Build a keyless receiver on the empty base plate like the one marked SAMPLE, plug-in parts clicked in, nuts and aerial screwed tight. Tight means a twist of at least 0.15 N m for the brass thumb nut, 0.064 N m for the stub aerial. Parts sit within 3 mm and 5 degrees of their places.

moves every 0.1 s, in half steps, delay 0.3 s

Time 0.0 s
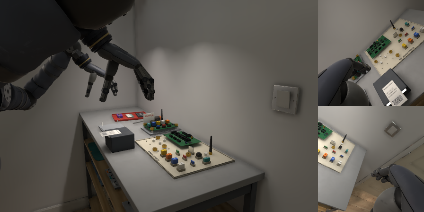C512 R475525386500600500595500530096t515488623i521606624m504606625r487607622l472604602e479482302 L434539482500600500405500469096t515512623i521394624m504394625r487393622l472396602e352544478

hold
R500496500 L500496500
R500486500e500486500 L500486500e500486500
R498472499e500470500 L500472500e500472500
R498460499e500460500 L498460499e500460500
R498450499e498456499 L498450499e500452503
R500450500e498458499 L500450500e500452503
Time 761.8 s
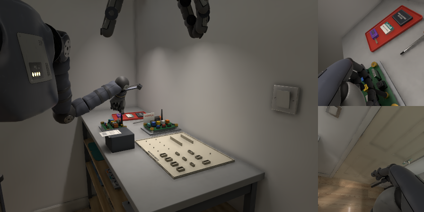C512 R493491323500600500600500505096t515488623i521606624m504606625r487607622l472604602e439475253 L443580549500600501541501409000t518465605i519447607m507456571r490460563l478460557e391560482

Lm500500497r500500497l501499498
Lt504475482i506524479m500500497r500499497l500500498
hold
Lm500500497r500499498l500500498
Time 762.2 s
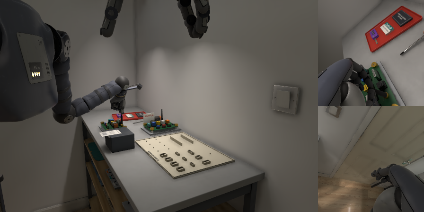C512 R493491323500600500600500505096t515488623i521606624m504606625r487607622l472604602e439475253 L443580549500600501541501409000t517464606i519446608m507456568r490460560l479459554e391560482

L500502500500508500500
L499502502498522499500
L499502502498532499500m500499498r500499499l500499499
L499502502500534500500
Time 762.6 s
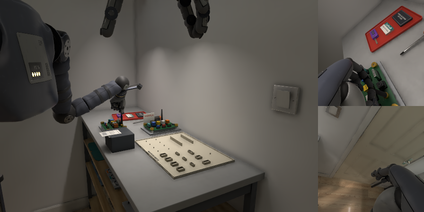C512 R493491323500600500600500505096t515488623i521606624m504606625r487607622l472604602e439475253 L443580549500600501539501408000t518464606i519446608m507456564r490459557l478459552e391560482

L499502502499534502500
L499502502497534500500r499499499e462486504
L500502503498552499500
L500502503500580500500
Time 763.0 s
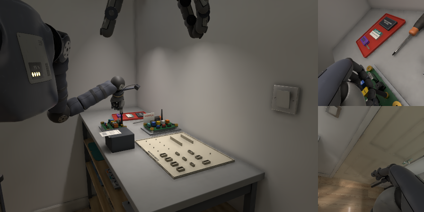C512 R493491322500600500600500505096t515488623i521606624m504606625r487607622l472604602e439475253 L443580549500600501519501402000t518464606i519446608m507455563r490458557l478458551e385559482

L500502503500598500500
L500502503498604499500
L500502503498602499500
L499502502498600499500
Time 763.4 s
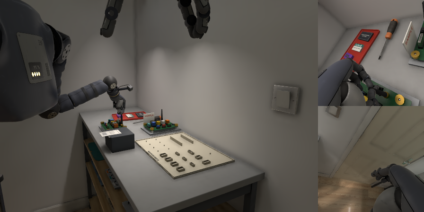C512 R493491322500600500600500505096t515488623i521606624m504606625r487607622l472604602e439475253 L444580550499600500461500408000t518464606i519446608m507455562r490457556l478458551e370552484

L499502502498600499500
L499502502501600498500
L499502502501600498500e530468550
L500502503498602499500
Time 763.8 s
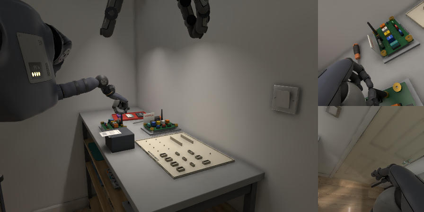C512 R493491322500600500600500505096t515488623i521606624m504606625r487607622l472604602e439475253 L444580549499600499412499452000t519464606i519446608m507455562r490457556l478458551e361541490

L502502501498604499500
L502502501500606500500
L499502502500606500500
L499502502500606500500
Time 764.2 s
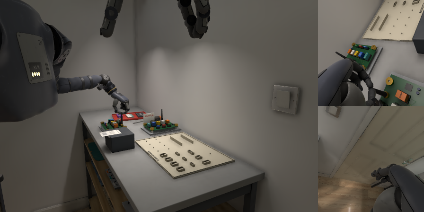C512 R493491322500600500600500505096t515488623i521606624m504606625r487607622l472604602e439475253 L445580549500600500406500535000t519464606i519446608m507455562r490457556l478458551e369531504

L500504500499606502500
L499504502499604502500
L498502503499588502500
L498502503502548501500t499476483i506525478
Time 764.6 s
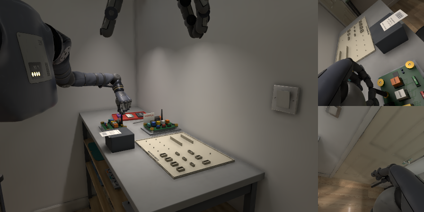C512 R493491322500600500600500505096t515488623i521606624m504606625r487607622l472604602e439475253 L445580548500600500460500592000t520464606i519446608m507455562r490457556l478458551e387521516

hold
L496502505500502500500
hold
Lt498477482i506525476
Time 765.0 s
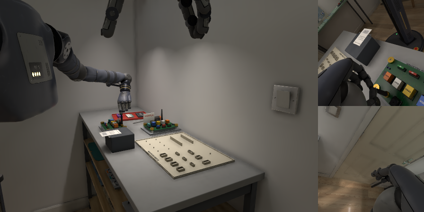C512 R493491322500600500600500505096t515488623i521606624m504606625r487607622l472604602e439475253 L445580548500600500499500600000t522463607i519446609m507455562r490457556l478458551e395517519

L500502503500500500500
hold
hold
hold
Lt498483488i504520484
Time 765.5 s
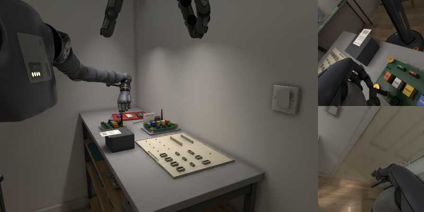C512 R493491322500600500600500505096t515488623i521606624m504606625r487607622l472604602e439475253 L445580548501600500499500600000t522463607i519446609m507455562r490457556l478458551e396517519

L498500503t499495497i501507496
L498500503500502503500t500501500i500499500e502488504
Lt500502500i500498500
L498500503t500504500i500496500
Lt500505500i500495500m500500501r500500501
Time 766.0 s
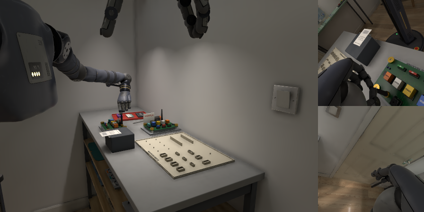C512 R493491322500600500600500505096t515488623i521606624m504606625r487607622l472604602e439475253 L445580548501600500499500600000t522464607i519446609m507455562r490457556l478458551e395516520

Lt498506500i499491499m500501505r500502503l500500503
L500500500t497504500i499493499m500502507r500502506l501502505
Lt497502500i499497499m500502508r500501504l500501503
Lt498500500m500500506l501502505
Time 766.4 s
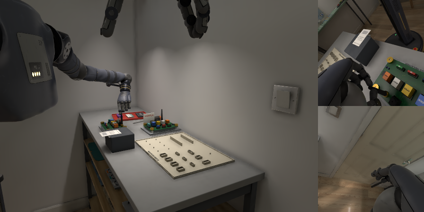C512 R493491323500600500600500505096t515488623i521606624m504606625r487607622l472604602e439475253 L444580549500600500500500600005t522468606i519441609m507455563r490458557l478458551e396516520

L500496500m500499504r500500502l501502503
L500482500l501501503e494480505
L500472500500490500500m499500502r500500502l500500502e485482504
L501480498500450500500r500500502
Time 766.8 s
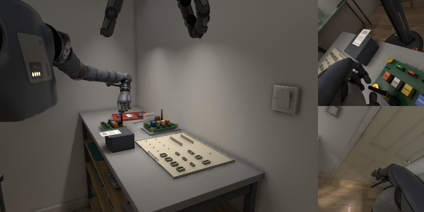C512 R493491323500600500600500505096t515488623i521606624m504606625r487607622l472604602e439475253 L444580549500600500500500600009t518470606i518436608m507457572r490459561l478461557e396516520

L498492499500416500500r500500502
L488484506498426499500r500500502
L482476514495446496500
L480482517492446494500
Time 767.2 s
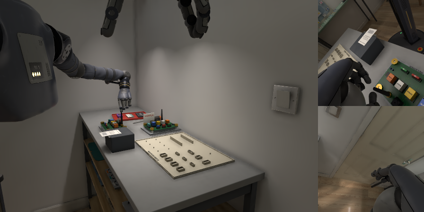C512 R493491323500600500600500505096t515488623i521606624m504606625r487607622l472604602e439475253 L445576549500600500475500597009t518470606i518436608m506457574r490460564l478461560e387517518

L476492519492438494500e447526470
L470496520492432494500e445536461
L468498519493432492500e447546450
L470502517496432489500e447544447
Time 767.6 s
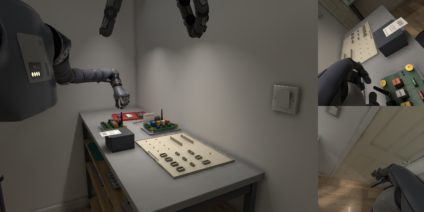C512 R493491323500600500600500505096t515488623i521606624m504606625r487607622l472604602e439475253 L441572551504600496433505574009t518470606i518436608m506457574r490460566l478461560e376523512

L471504518496432489500
L471508518498432489500
L472510517500432490500
L472516517501432488500
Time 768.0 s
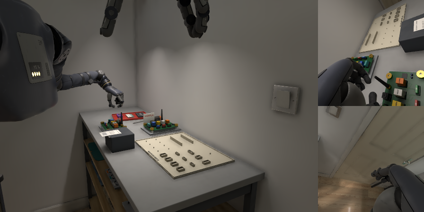C512 R493491323500600500600500505096t515488623i521606624m504606625r487607622l472604602e439475253 L434572556513599496406514530009t518470606i518436608m506457574r490460566l478461560e365532500

L472522517501436488500
L479530512502448491500
L487532508502464494500
L495522504502482497500
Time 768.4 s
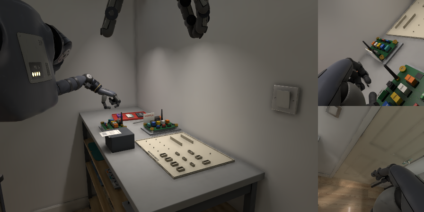C512 R493491323500600500600500505096t515488623i521606624m504606625r487607622l472604602e439475253 L428575560521598505405522479009t518470606i518436608m506457574r490460566l478461560e357541485

L499508502
hold
hold
Li500499501
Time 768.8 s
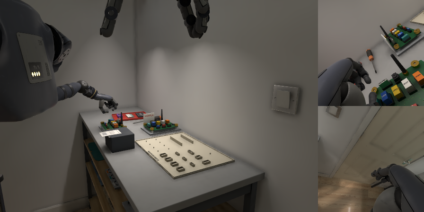C512 R493491323500600500600500505096t515488623i521606624m504606625r487607622l472604602e439475253 L426580562524597511413526459009t518470606i518436608m506457574r490460566l478461560e356545479

Lt514496502i499491505m500500506r500500502
Lt535477499i498468511m499485536r500501518l500501507
Lt545458488i505436498m498439550r497473549l496490532
Lt533446475i506438487m499397522r492420545l486453543
Lt506446468i508458480m500411494r493401513l481420518
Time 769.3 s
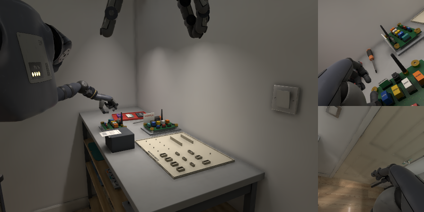C512 R493491323500600500600500505096t515488623i521606624m504606625r487607622l472604602e439475253 L426580562524597511413526459010t534465609i516424615m506457587r490461571l478462561e356545479

Lt490463475i507483487r496428486l483432495
Lt491484489i504495495l492466486
Lt497502503i498510510m500508506r501497497l499492494
Lt496516511i491541526m499548519r501524513l502509506
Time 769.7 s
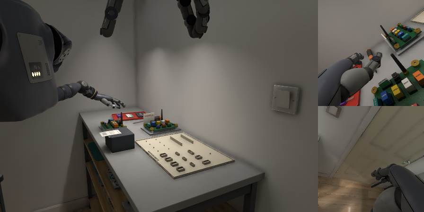C512 R493491323500600500600500505096t515488623i521606624m504606625r487607622l472604602e439475253 L426580562523597511413526459032t568406579i523361602m504357612r482374613l462400601e356545479

Lt487530513i492574527m500591498r504575509l509545513
Lt475540506i496578513m502588466r507592472l516573490
Lt469541496i499550501m503552450r506566452l516563465
Lt478529494m502515467r503524460l516530458
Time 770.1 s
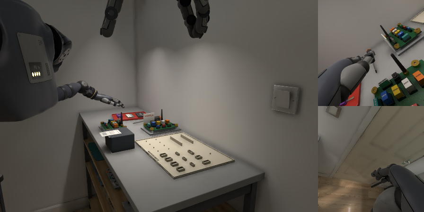C512 R493491323500600500600500505096t515488623i521606624m504606625r487607622l472604602e439475253 L426580562524597511413526459008t556407583i519384619m504384624r483377613l460389595e356545479

Lt487514497l506505477
Lt495503498m500500496r500501493
L500502500t498502499i500503499r500500494l500500497
L500516500t498502499i500503499
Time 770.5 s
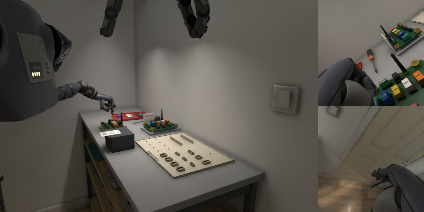C512 R493491323500600500600500505096t515488623i521606624m504606625r487607622l472604602e439475253 L426580562524597511413526459000t524453582i517447626m506456576r490460572l478461562e356545479

L498530499499498502500t498503499l500500499
L498528499i500502499
L500520500500500500500
L500510500i500502500
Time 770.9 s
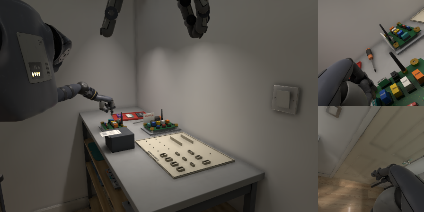C512 R493491323500600500600500505096t515488623i521606624m504606625r487607622l472604602e439475253 L426583562523597511413525458000t521455581i517450625m506456574r490460566l478461559e357546479

Li500503499
hold
Li500501500
L500500500i500498501
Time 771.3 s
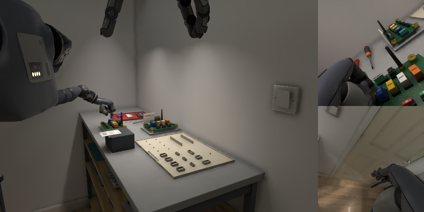C512 R493491323500600500600500505096t515488623i521606624m504606625r487607622l472604602e439475253 L426586562523597511413525458000t521456581i517453624m506456574r490460566l478461560e358547478

L500504500
L498510499
L498510499
L498506499
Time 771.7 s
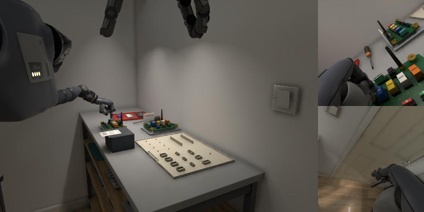C512 R493491323500600500600500505096t515488623i521606624m504606625r487607622l472604602e439475253 L426586562523597511413525458000t521456581i517452624m506456574r490460566l478461560e358547478

L498506499
L497506500
L497506500
L497508500
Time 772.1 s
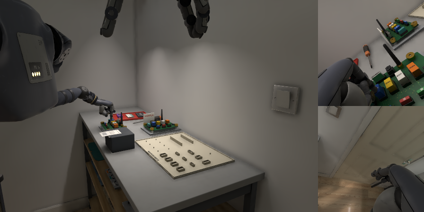C512 R493491323500600500600500505096t515488623i521606624m504606625r487607622l472604602e439475253 L425588561523597511413526458000t521456581i518452625m506456574r490460566l478461560e358548478

hold
hold
L497510500i499501500
L496514499
L494516501i500502499
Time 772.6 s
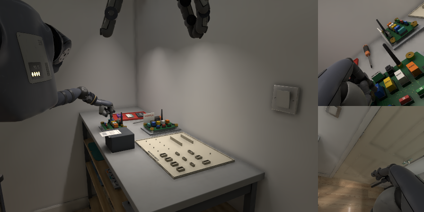C512 R493491322500600500600500505096t515488623i521606624m504606625r487607622l472604602e439475253 L425588561524597511413526458000t521456581i517451625m506456574r490460566l478461560e358548477

L494518501
L494520501
L494522501
L494520501i499500500
hold
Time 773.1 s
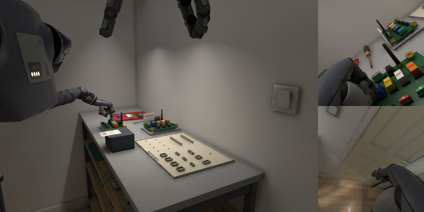C512 R493491322500600500600500505096t515488623i521606624m504606625r487607622l472604602e439475253 L425588561524596512413527459000t521456581i517451625m506456574r490460566l478461560e358548477

hold
Li500502500
hold
L498514503i500504499
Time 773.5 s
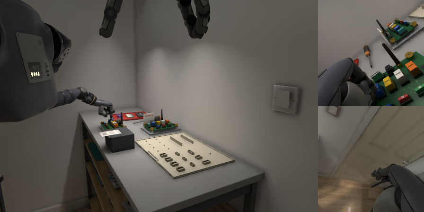C512 R493491322500600500600500505096t515488623i521606624m504606625r487607622l472604602e439475253 L425588561524596512413527459000t521456581i517450625m506456574r490460566l478461560e358548477

L500508503
L500502503
L500492500i500503499
L502478501
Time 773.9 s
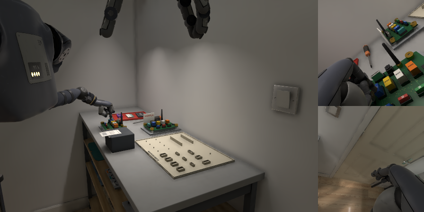C512 R493491322500600500600500505096t515488623i521606624m504606625r487607622l472604602e439475253 L425588561524596511413526458000t521456581i517452625m506456574r490460566l478461560e358548477

L502466501i500499500
L503464500
L503470500
L502482501
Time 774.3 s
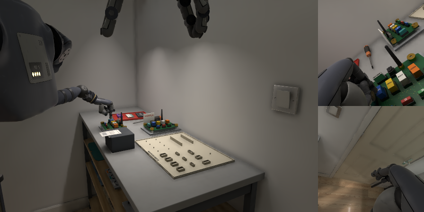C512 R493491323500600500600500505096t515488623i521606624m504606625r487607622l472604602e439475253 L425584561523597511413526458000t521456581i518454624m506456574r490460566l478461560e357547478

Li500498501
hold
hold
L489502492i499498501
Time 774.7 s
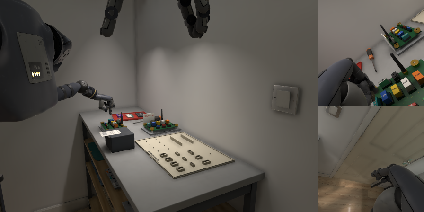C512 R493491323500600500600500505096t515488623i521606624m504606625r487607622l472604602e439475253 L425580561523597511413525458000t521457581i518455624m506456574r490460566l478461560e356545479

L479506482
L472514474
L473522472
L480528480
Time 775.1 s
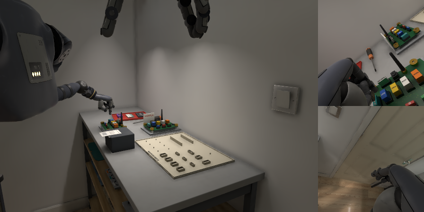C512 R493491323500600500600500505096t515488623i521606624m504606625r487607622l472604602e439475253 L423580560523597511413525458000t521456581i517453624m506456574r490460566l478461560e354545477

L488530489
L495528494
L500520497
L498510499
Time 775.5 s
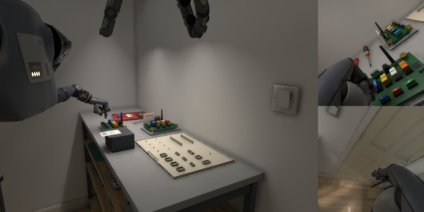C512 R493491323500600500600500505096t515488623i521606624m504606625r487607622l472604602e439475253 L419586555523597511413526458000t521456581i517453624m506456574r490460566l478461560e353547471

hold
L500500500
hold
hold
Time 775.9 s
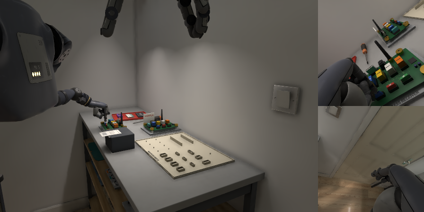C512 R493491323500600500600500505096t515488623i521606624m504606625r487607622l472604602e439475253 L418589555523597511413525458000t521456581i517453624m506456574r490460566l478461560e353548470

L498504499
L497506498
L497508498
L498508499
L498508499
